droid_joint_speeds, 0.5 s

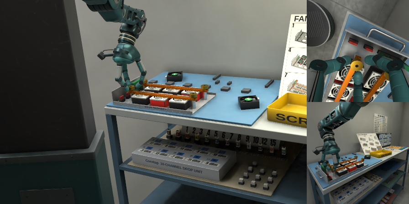R joints 13 55 18 13 -108 21, 552 -89 953, 3 -2 -100, 83 -56 4, 32, tips 0 -25 152, 21 12 152, -21 12 152. Torso joints 833. Base. Camera -955 -338 1444, 93 11 -35, 8 -99 -11

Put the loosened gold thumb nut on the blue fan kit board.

[0.16, -0.60, 1.21, 0.80, 0.32, 1.96, 0.78, 0.000, 0.000, 0.000, 0.000, 0.000, 0.000, 0.000, 0.000, 0.000, -0.001, 0.000, 0.000, 0.000]
